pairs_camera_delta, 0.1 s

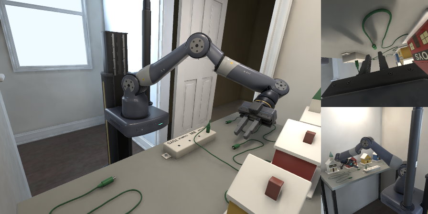R 282 91 566, -68 69 -25, 57 29 -77, 23. Base. Camera 309, 3 -94 -33

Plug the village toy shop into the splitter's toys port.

position x=-3 y=+5 z=-3 | base forward=+0 left=+0 turn_left=+0.0
